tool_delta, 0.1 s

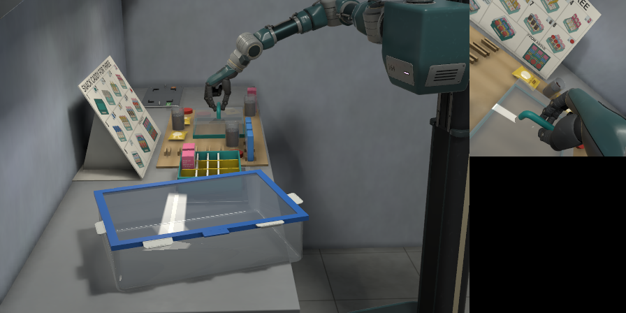R -62 558 2090, 0 100 0, -100 0 -1, 9, tips 15 34 125, 24 58 126, 6 59 126, -10 41 66, -21 39 60. Base. Camera 644, -1 33 94, 100 2 0

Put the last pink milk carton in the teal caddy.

R500500500500500500491t500504499i499498499m500496499r500500500l500500499 B500500500
